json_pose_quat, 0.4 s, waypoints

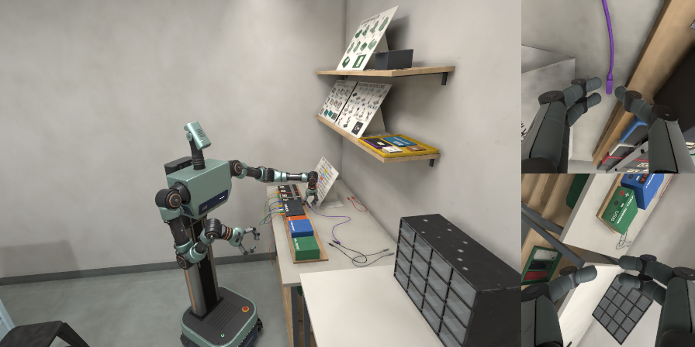R 466 -81 1035, 48 67 -57, -3 66 75, 24, tips 0 -21 130, 12 20 131, -12 20 131. L 373 702 859, -17 16 -97, -66 -75 -1, 16, tips 0 17 146, 12 -16 147, -12 -16 147. Base. Camera 1153 -929 1800, -56 75 -35, 82 57 -8
{"right": {"position": [0.466, -0.081, 1.035], "rotation": [0.232, 0.087, 0.882, 0.400], "gripper": 0.024, "thumb": [0.000, -0.021, 0.130], "index": [0.012, 0.020, 0.131], "middle": [-0.012, 0.020, 0.131]}, "left": {"position": [0.373, 0.702, 0.859], "rotation": [0.045, -0.930, 0.348, 0.110], "gripper": 0.016, "thumb": [0.000, 0.017, 0.146], "index": [0.012, -0.016, 0.147], "middle": [-0.012, -0.016, 0.147]}, "base": [0.000, 0.000, 0.000]}

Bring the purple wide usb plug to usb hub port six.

{"right": {"position": [0.466, -0.081, 1.034], "middle": [-0.012, 0.019, 0.131]}, "left": {"position": [0.373, 0.702, 0.840], "rotation": [0.018, -0.930, 0.348, 0.117], "gripper": 0.014, "thumb": [0.000, 0.016, 0.146], "index": [0.012, -0.015, 0.147], "middle": [-0.012, -0.014, 0.147]}}
